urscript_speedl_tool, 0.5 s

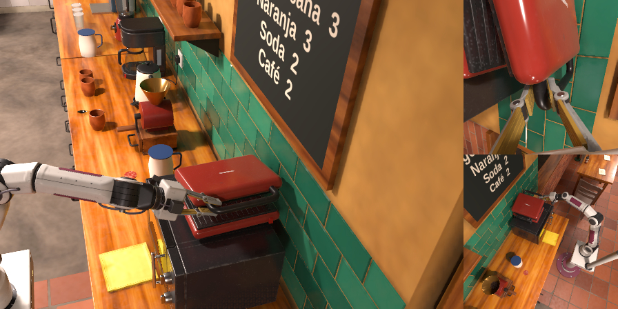R 11 971 1036, 84 43 34, 30 -88 37, 23. Camera 1395, 4 60 80, 100 -7 0

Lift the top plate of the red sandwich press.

speedl(in_tool([0.049, 0.169, -0.066, -0.15, -0.13, -0.66]), a=5)
rq_move(229)
